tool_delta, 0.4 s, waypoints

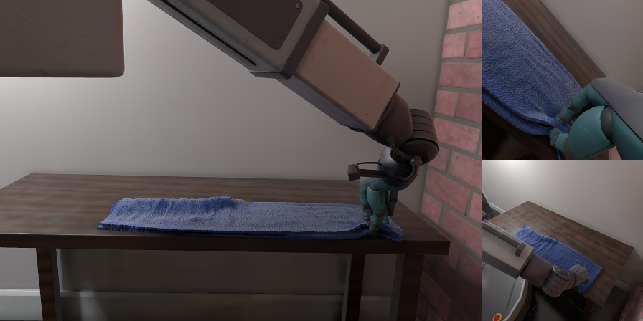R 265 289 718, 11 99 6, -4 -6 100, 1, tips 18 42 121, 22 59 122, 4 56 122, -13 60 120, -27 75 108. Camera 310, 1 23 97, 100 -3 0

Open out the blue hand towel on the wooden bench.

R497507474500500500499t501507498i499489496m500496498r500500500l500499500
